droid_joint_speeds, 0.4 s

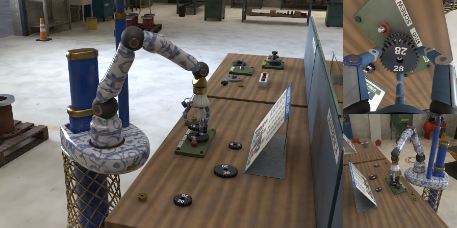R joints -27 20 40 109 -16 57 -82, 266 358 956, 1 -1 -100, -92 40 -1, 79, tips 0 -50 147, 43 24 147, -38 22 146. Torso joints 488. Base. Camera 1531 -663 1648, -77 53 -37, 56 83 1

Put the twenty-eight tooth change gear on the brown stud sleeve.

[-0.02, 0.03, -0.01, -0.01, -0.03, -0.02, 0.02, 0.55, 0.000, 0.000, 0.000, 0.000, 0.000, 0.000, 0.000, 0.000, 0.000, 0.000, 0.000, 0.000, 0.000]
